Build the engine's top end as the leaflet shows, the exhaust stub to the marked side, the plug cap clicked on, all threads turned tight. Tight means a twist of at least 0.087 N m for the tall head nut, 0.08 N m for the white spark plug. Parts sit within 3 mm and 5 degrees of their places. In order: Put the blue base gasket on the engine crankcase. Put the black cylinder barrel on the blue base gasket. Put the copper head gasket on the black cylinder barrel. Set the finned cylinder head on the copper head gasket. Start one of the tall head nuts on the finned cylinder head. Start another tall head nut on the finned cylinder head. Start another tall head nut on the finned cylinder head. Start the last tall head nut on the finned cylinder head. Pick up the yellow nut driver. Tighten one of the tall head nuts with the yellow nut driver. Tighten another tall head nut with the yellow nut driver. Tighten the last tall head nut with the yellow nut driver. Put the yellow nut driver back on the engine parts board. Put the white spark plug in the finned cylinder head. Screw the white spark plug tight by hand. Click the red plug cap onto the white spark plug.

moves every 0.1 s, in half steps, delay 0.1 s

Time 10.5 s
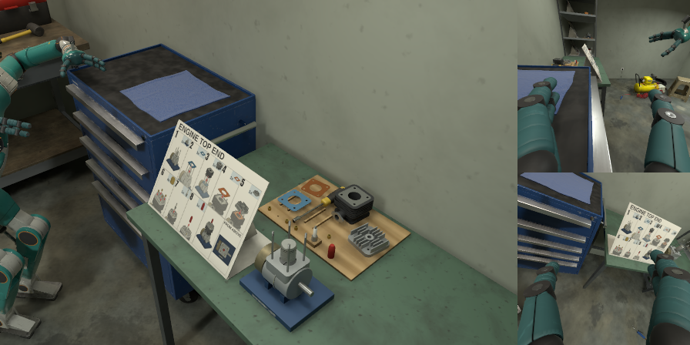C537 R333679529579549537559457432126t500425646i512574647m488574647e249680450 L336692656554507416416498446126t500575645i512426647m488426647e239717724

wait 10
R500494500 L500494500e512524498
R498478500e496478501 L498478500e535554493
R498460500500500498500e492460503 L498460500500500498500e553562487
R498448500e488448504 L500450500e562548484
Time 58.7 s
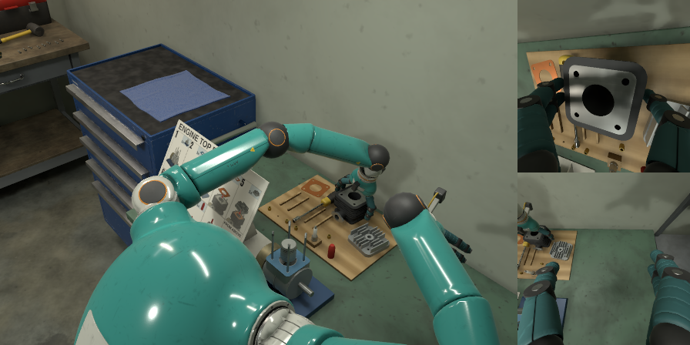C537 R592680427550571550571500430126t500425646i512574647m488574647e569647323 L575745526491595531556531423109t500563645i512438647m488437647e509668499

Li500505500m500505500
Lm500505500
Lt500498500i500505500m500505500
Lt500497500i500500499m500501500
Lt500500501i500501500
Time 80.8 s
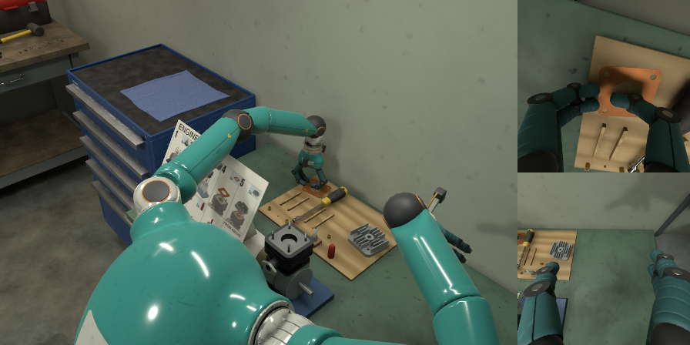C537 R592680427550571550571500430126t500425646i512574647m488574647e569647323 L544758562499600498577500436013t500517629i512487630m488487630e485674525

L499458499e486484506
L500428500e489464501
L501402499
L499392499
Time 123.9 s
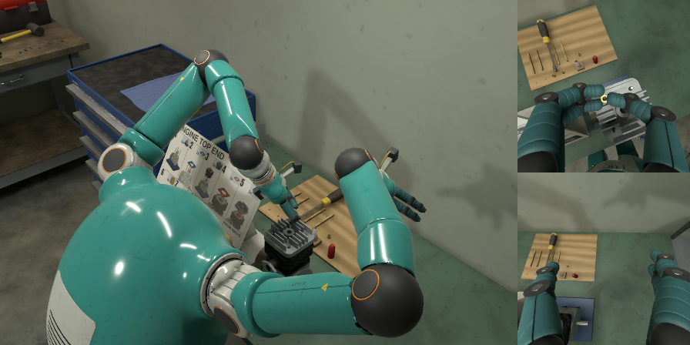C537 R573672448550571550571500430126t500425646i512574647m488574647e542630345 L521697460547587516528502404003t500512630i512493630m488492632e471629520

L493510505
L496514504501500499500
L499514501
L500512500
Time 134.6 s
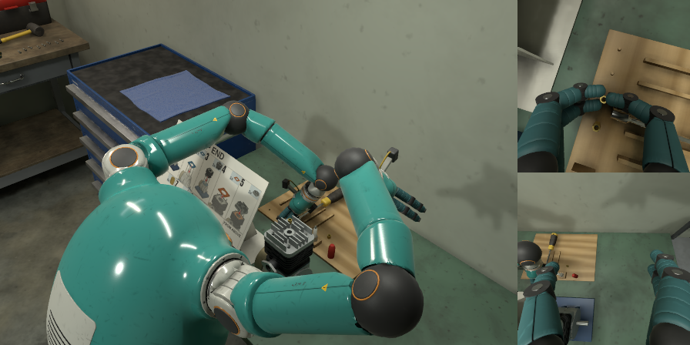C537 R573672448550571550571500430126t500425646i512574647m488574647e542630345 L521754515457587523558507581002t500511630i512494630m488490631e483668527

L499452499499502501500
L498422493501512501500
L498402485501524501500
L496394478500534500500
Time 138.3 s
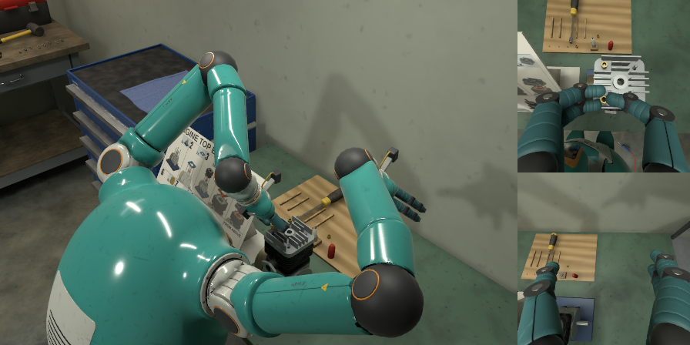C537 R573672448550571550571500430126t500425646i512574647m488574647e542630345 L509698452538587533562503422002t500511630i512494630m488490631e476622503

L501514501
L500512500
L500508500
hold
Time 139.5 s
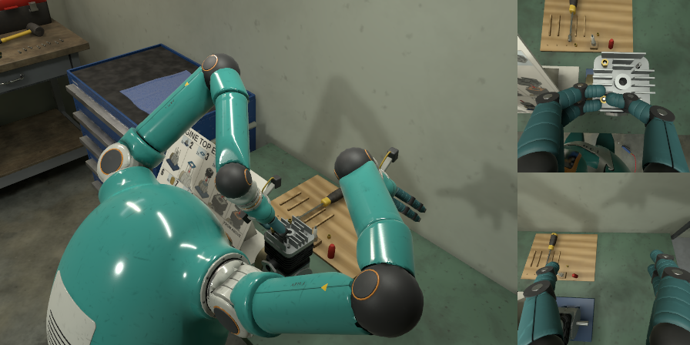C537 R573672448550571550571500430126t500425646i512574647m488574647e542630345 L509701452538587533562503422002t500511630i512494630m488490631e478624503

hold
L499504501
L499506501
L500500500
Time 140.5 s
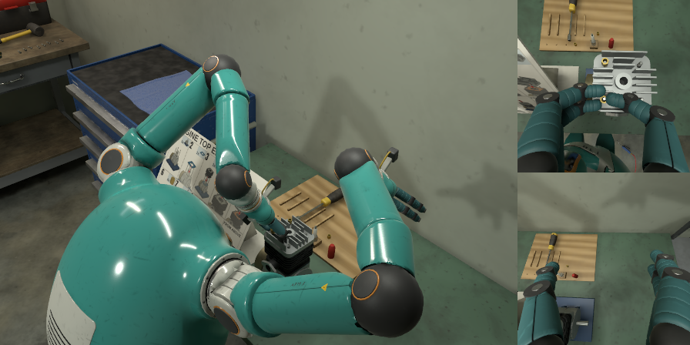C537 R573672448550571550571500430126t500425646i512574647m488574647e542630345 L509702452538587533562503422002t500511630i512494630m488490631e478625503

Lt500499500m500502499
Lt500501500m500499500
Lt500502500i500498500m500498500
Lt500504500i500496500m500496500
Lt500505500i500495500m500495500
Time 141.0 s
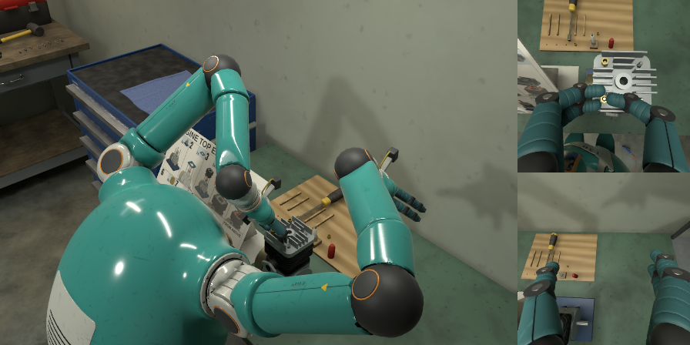C537 R573672448550571550571500430126t500425646i512574647m488574647e542630345 L509702452538587533562503422004t500512630i512493630m488489631e478625503

Lt500506501i500493501m500495500
Lt500505500i500494501m500497500
hold
Lm500500499
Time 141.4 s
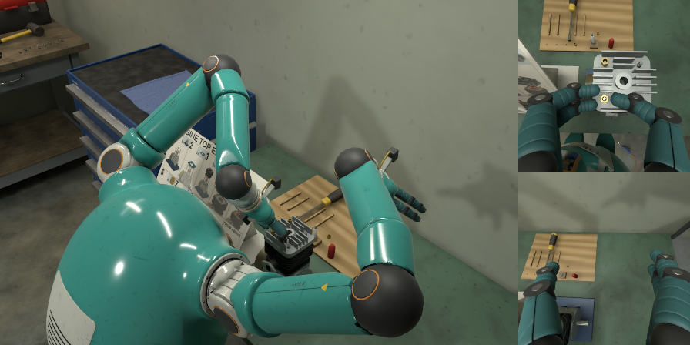C537 R573672448550571550571500430126t500425646i512574647m488574647e542630345 L509702452538587533562503422016t500518629i512486630m488484631e478625503

Li500499500
Lt500500501i500499500
Lt500499500
hold
Lt500499500
Lt500499500
L500488500t500499500
L499474501
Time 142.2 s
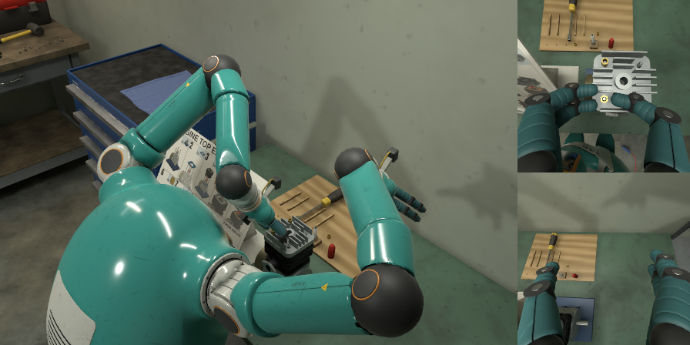C537 R573672448550571550571500430126t500425646i512574647m488574647e542630345 L509702452537587533562503422016t500518629i512484631m488484630e478625503

L495454517501502499500t500499500
L492440539
L488438564501504499500
L483450587501506499500
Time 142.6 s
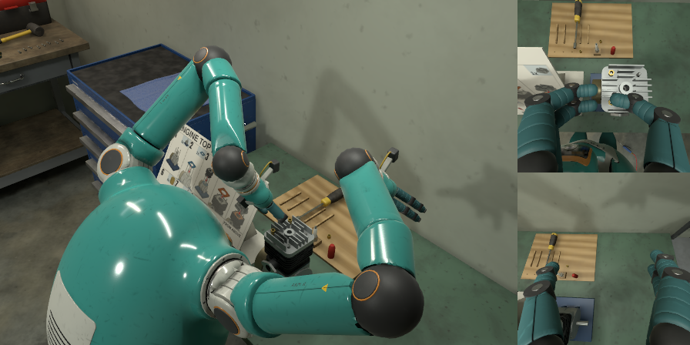C537 R573672448550571550571500430126t500425646i512574647m488574647e542630345 L508691458539586533561503421015t500517629i512484631m488484630e473621508

L484460598500508497500
L484462601500506497500
L482462600501506499500e405518584
L481462599501506499500e399522573
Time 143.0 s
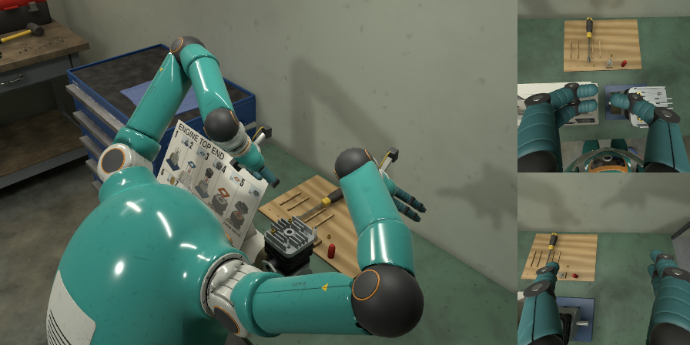C537 R573672449550571550571500430126t500425646i512574647m488574647e542630344 L505682479542585531557501418015t500517629i512484631m488484630e456623528

L481462599501506499500e397530566
L481464601501506499500e398536556
L484462601503506497500e399536546
L482464600503506497500e401536535
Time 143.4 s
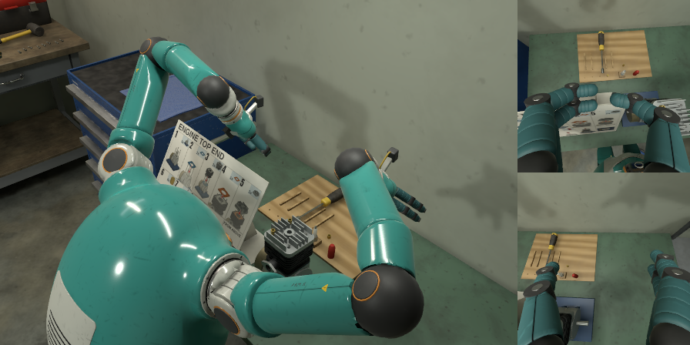C537 R573671449550571550571500430126t500425646i512574647m488574647e542631344 L501674500546584529553501415015t500517629i512484631m488484630e434630543

L482464600501506499500
L482464600501508499500
L482464600501508499500
L481462599503506497500
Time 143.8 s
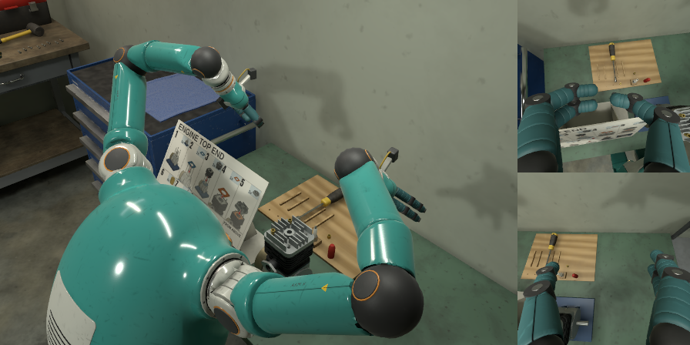C537 R573672448550571550571500430126t500425646i512574647m488574647e542630344 L498666521549583527548500412015t500517629i512484631m488484630e414638549

L482464594503506497500
L483468590501506499500
L488476570501504499500
L492484544501502499500
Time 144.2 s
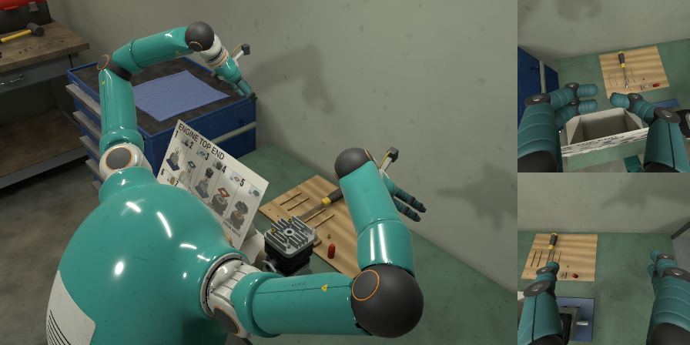C537 R573672448550571550571500430126t500425646i512574647m488574647e542630345 L494659541551582525544500410015t500517629i512484631m488484630e402643549

L497492521
L499496507
hold
hold
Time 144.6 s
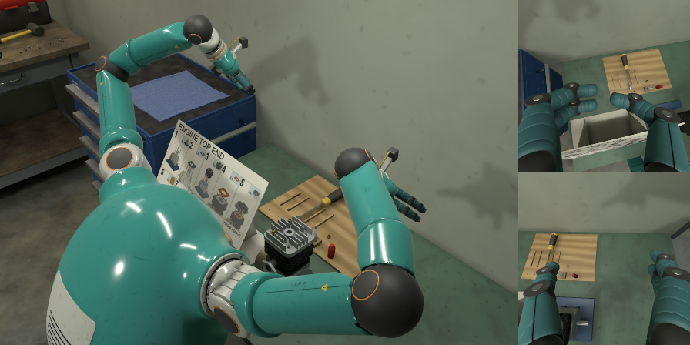C537 R573672448550571550571500430126t500425646i512574647m488574647e542630345 L494657545552582525543500410015t500517629i512484631m488484630e399644549

hold
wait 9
R501500499
R508498497
R517498494500498500500
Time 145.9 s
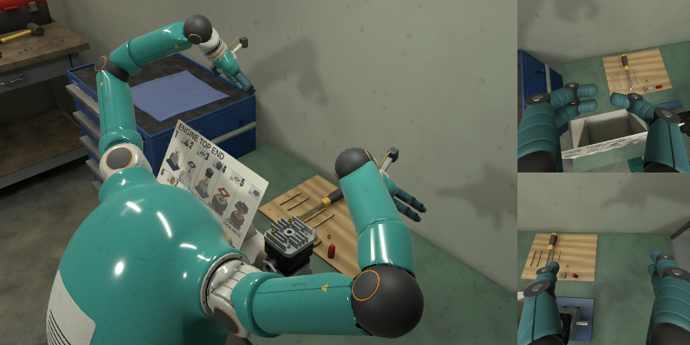C537 R573672448550571550571499430126t500425646i512574647m488574647e542630344 L494657545552582525543500410015t500517629i512484631m488484630e399644549

R525498487501496501500e513526485
R535500483501496501500e519536479
R542504481501494501500e523544480
R546510482500490503500e529554480
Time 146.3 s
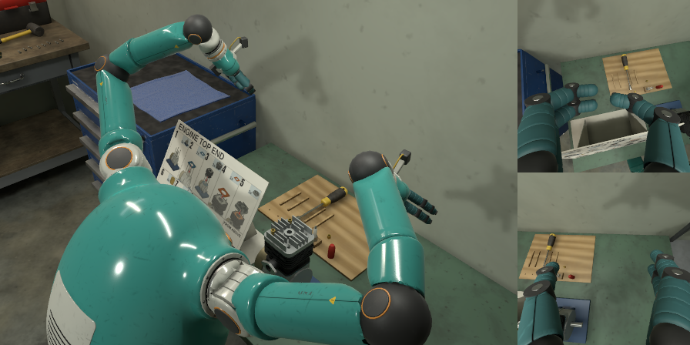C537 R579671445548571552573501432126t500425646i512574647m488574647e545636341 L494657545552582525543500410015t500517629i512484631m488484630e399644549

R549518485500486506500e533564484
R549528488500484506500e538574491
R545540495499478504500e542582498
R540552507496472504500e546586509
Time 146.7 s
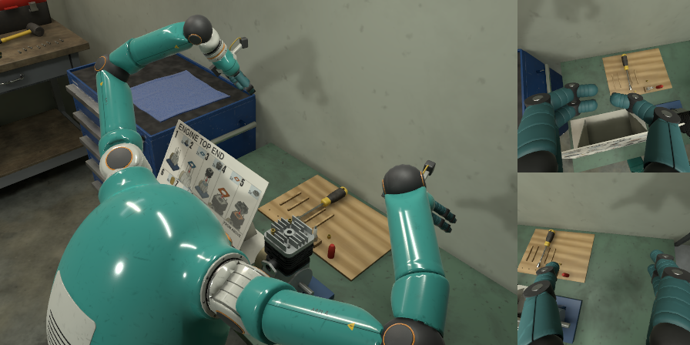C537 R590676443539572557580503440126t500425646i512574647m488574647e552650338 L494657545552582525543500410015t500517629i512484631m488484630e399644549

R532566521495468506500e549586526
R519572539495462506500
R505576554494456503500
R492582568494450503500e547582567
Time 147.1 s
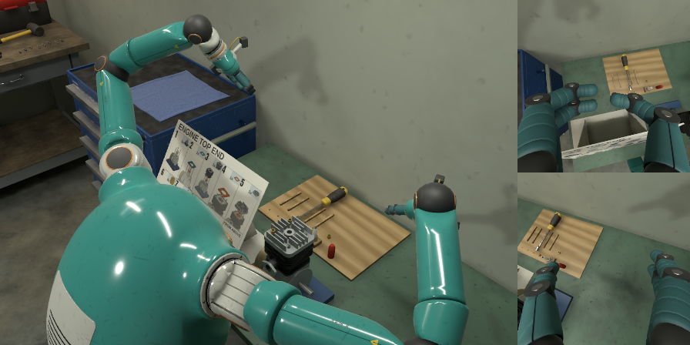C537 R595691448520576562593505463126t500425646i512574647m488574647e563668343 L494657545552582525544500410015t500517629i512484631m488484630e399644549

R476580580494446500500e542572579
R459578590494442497500e537562587
R445572596494438495500e532554599
R432566595494436492500e525544604
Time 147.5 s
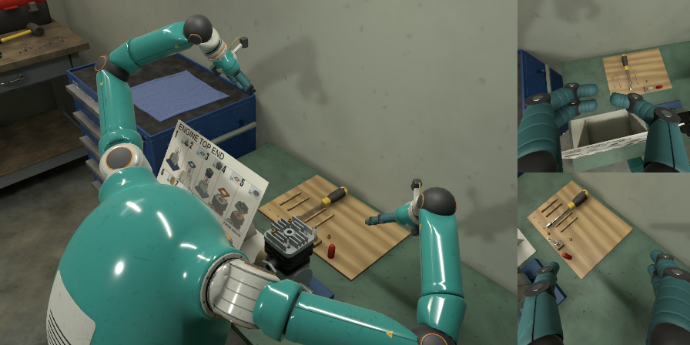C537 R588708466494579561600504503126t500425646i512574647m488574647e572684359 L494657545552582525544500410015t500517629i512484631m488484630e399644549

R425558591495438490500e516536601 L500500500
R421552585497440489500e509524600
R420544576497442489500e505516596
R424536566497446489500e499508588 Le494498497
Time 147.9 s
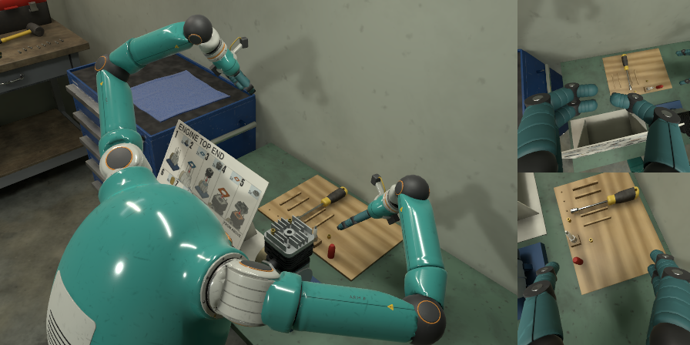C537 R571720485474583550588498548126t500425646i512574647m488574647e576692382 L494657545552582525544500410015t500517629i512484631m488484630e399644549

R430532553498452490500e495506577
R440522543498460490500e493500564
R449522532498468490500e493500553
R462514525498474493500e493498540
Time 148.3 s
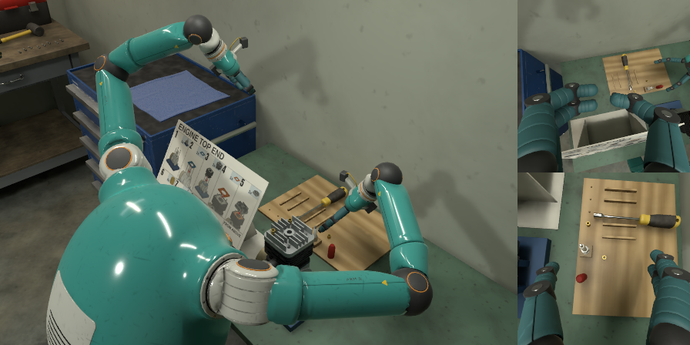C537 R557727496466586538567494574126t500425646i512574647m488574647e575693399 L494657545552582525544500410015t500517629i512484631m488484630e399643549

R475508515500482497500e494498527
R486506506500492497500
R496500502501498499500
hold
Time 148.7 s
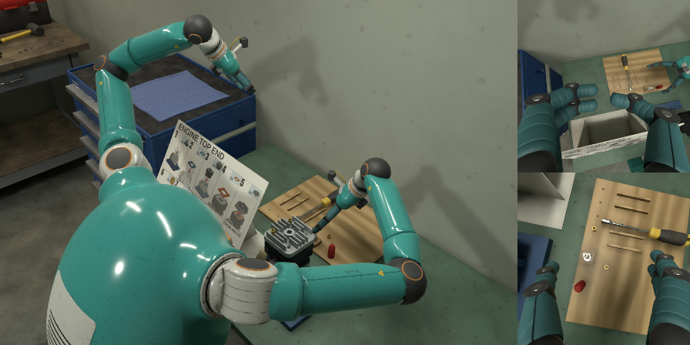C537 R552729499465587534558492581126t500425646i512574647m488574647e574693406 L494657545552582525543500410015t500517629i512484631m488484630e399643549

hold
Rt500507500i500494500m500494500
R499500501t500512500i500488500m500488500
Rt500511500i500489500m500489500
Rt500509499i500490499m500490499
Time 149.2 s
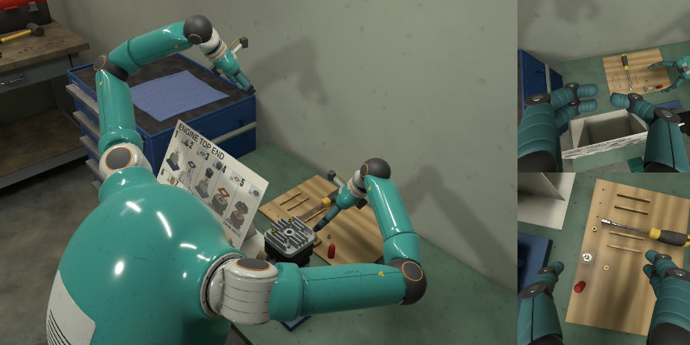C537 R552729499464587534558492581113t500434646i512564647m488564647e574693406 L494657545552582525544500410015t500517629i512484631m488484630e399643549

Rt500507500i500489500m500489500
Rt500506500i500489500m500489500
Rt500506500i500488500m500488500
Rt500506500i500489497m500489497
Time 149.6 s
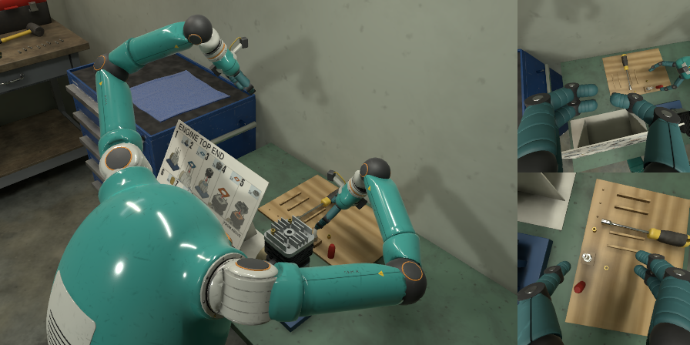C537 R552729499464587534558492581091t500443646i512551647m488551647e574693406 L494657545552582525544500410015t500517629i512484631m488484630e399643549

Rt500507500i500489492m500489492
Rt500508500i500487486m500487486
Rt500509497i500488487m500488487
Rt500509493i500489492m500489492
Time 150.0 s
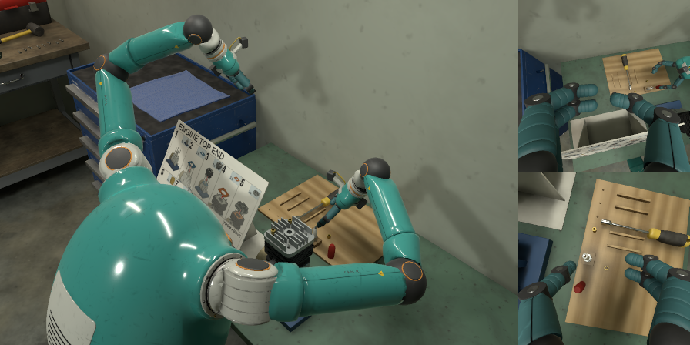C537 R552729499464587534558492581065t500452646i512534636m488534636e574693406 L494657545552582525544500410015t500517629i512484631m488484630e399643549

Rt500509490i500490497m500490497
Rt500513487i500489499m500489499
Rt500511490i500495499m500495499
Rt500508494i500495500m500495500
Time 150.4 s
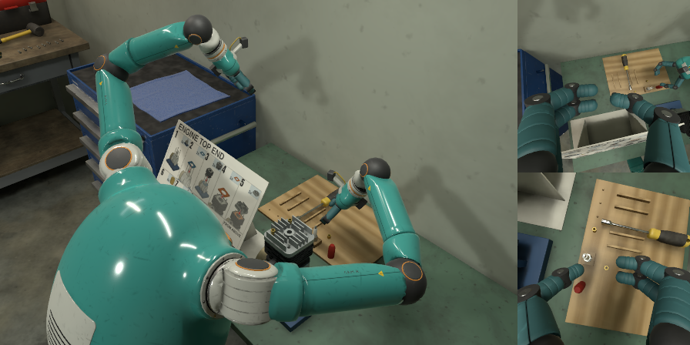C537 R552729499464587534558492581038t500467633i512522631m488522631e574693406 L494657545552582525544500410015t500517629i512484631m488484630e399643549

Rt500505498i500496500m500496500
Rt500505500i500496500m500496500
Rt500507500
Rt500507500
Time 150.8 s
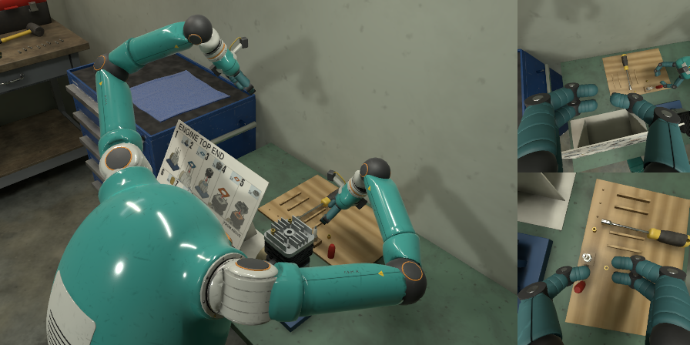C537 R552729499464587534558492581026t500475629i512518630m488518630e574693406 L494657545552582525544500410015t500517629i512484631m488484630e399643549

hold
Rt500499500
Rt500502499i500497499m500497499
Rt500500499i500499500m500499500
R501502501t500504499i500497499m500497499
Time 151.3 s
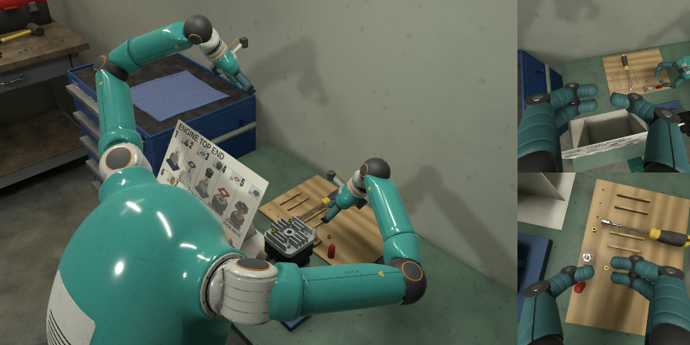C537 R552729499464587534558492581019t500480629i512516630m488516630e574693406 L494657545552582525544500410015t500517629i512484631m488484630e399643549

Rt500502501i500501501m500501501
R500504503
R500504503
R502504504500498500500i500501500m500501500
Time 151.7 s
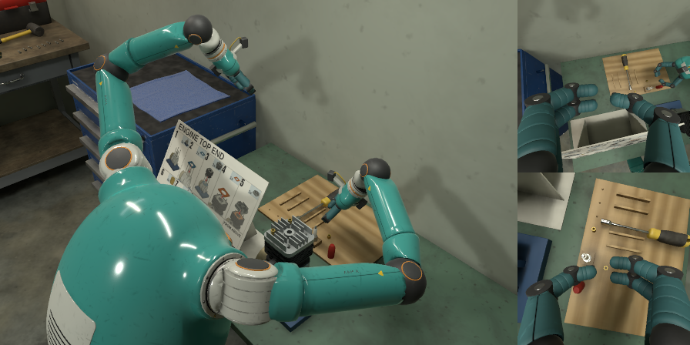C537 R552729499464587534558492581017t500482629i512516631m488516631e574693406 L494657545552582525544500410015t500517629i512484631m488484630e399643549

R502502504
R502502504
R502502504
R500504503
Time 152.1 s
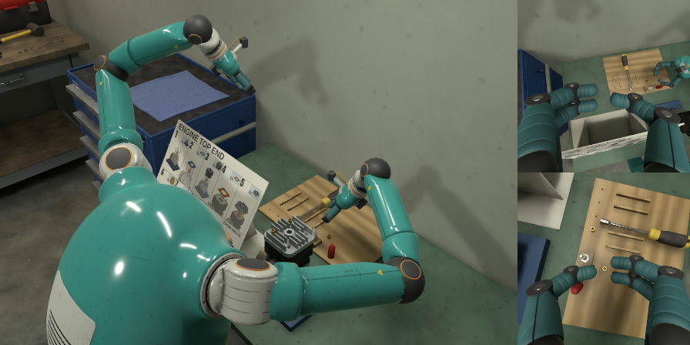C537 R552730500464587534557492582017t500482630i512517631m488517631e574694407 L494657545552582525544500410015t500517629i512484631m488484630e399643549

R500504503
R500504503
R502502504
R502502504500498500500
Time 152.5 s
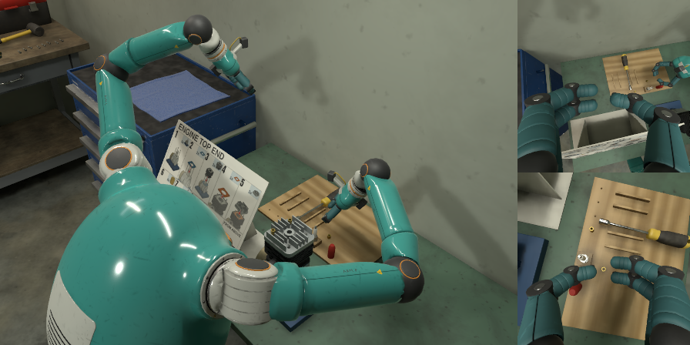C537 R552730501464587534557492582017t500482630i512517631m488517631e573694408 L494657545552582525544500410015t500517629i512484631m488484630e399643549

R502504504
R500504503
hold
hold
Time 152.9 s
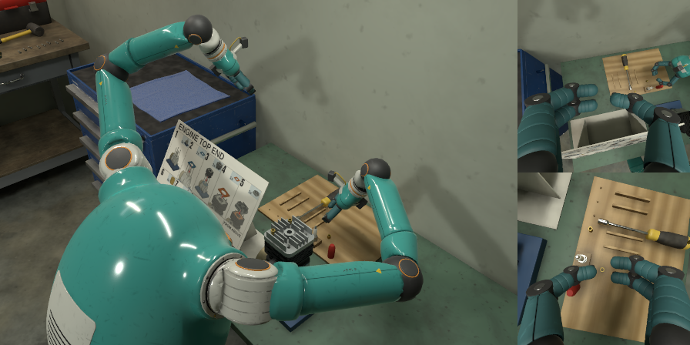C537 R553731502464587533556492582017t500482630i512517631m488517631e573694409 L494657545552582525544500410015t500517629i512484631m488484630e399643549

hold
R500504500
R500510500
R499520501
R499528501
R500534500
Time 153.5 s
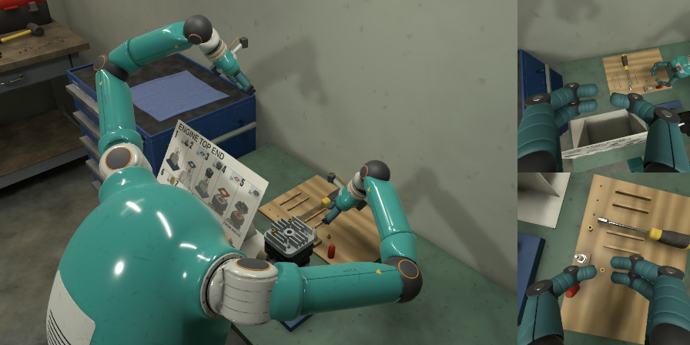C537 R553733502464587533556492582017t500482630i512517631m488517631e573695409 L494657545552582525544500410015t500517629i512484631m488484630e399643549

R501536499
R501538501
R501536501
R500536500
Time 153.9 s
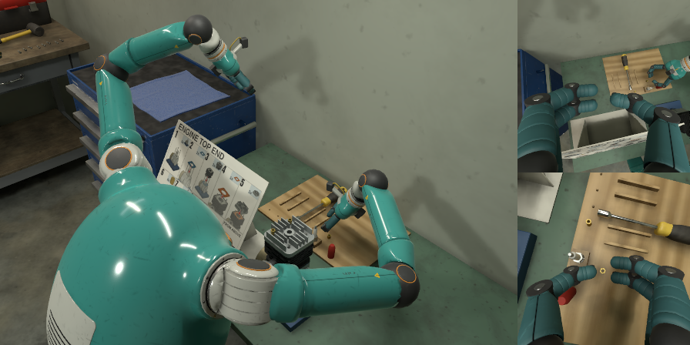C537 R553741502464587533556492582017t500482630i512517631m488517631e572699408 L494657545552582525544500410015t500517629i512484631m488484630e399643549

R500532500
R500522500
R499514499
hold
